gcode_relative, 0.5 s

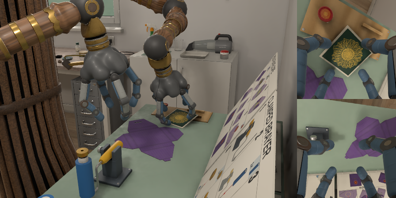R 550 -198 165, 10 18 -98, 52 82 21, 80, tips 0 -50 179, 50 0 179, 0 50 179, -50 0 179. L 596 122 42, 9 38 -92, 22 89 39, 94, tips 0 57 179, 57 0 179, 0 -56 179, -57 0 179. Base. Camera 1005 -828 475, -46 82 -35, 88 48 -2

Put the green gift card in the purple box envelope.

T1 G91 G1 X-0.1 Y0.4 Z0.1 A0.0 B0.0 C0.0 S80.4
T2 G91 G1 X8.8 Y19.7 Z-1.8 A-0.1 B-0.3 C2.1 S94.5
